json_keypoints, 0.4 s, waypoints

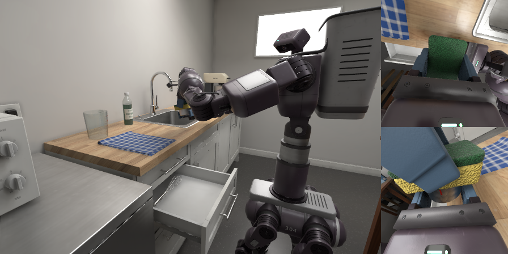R 624 128 411, -1 100 0, 97 1 -25, 61. L 639 128 465, 18 2 -98, 1 -100 -1, 61. Camera 110 1136 643, 41 -87 -26, -90 -43 1
{"right": {"points": [624.3, 7.8, 410.7, 584.4, 127.6, 420.9, 662.9, 128.1, 400.8]}, "left": {"points": [617.1, 125.7, 582.8, 639.7, 87.0, 464.3, 638.7, 168.3, 465.5]}}

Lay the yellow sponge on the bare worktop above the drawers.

{"right": {"points": [624.6, 7.7, 410.6, 589.6, 127.6, 419.9, 658.8, 127.8, 401.9]}, "left": {"points": [616.5, 126.5, 582.8, 639.2, 80.3, 464.2, 638.0, 176.5, 465.6]}}
